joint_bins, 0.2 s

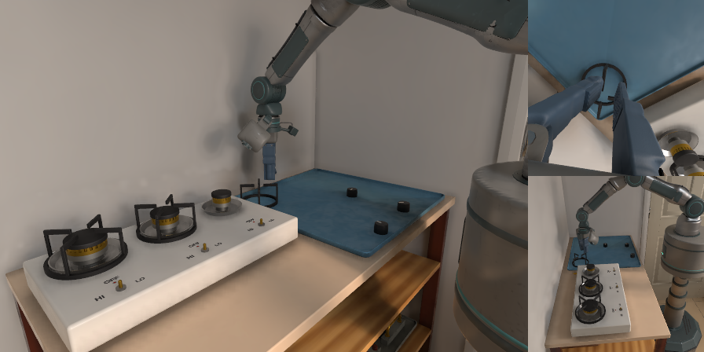R joints -11 59 72 0 48 -42, 700 126 99, 0 1 -100, -79 62 0, 22. Torso joints 317. Base. Camera -118 664 387, 81 -51 -28, -54 -84 -3

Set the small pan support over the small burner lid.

132 131 123 126 130 113 62 128 128 128 128
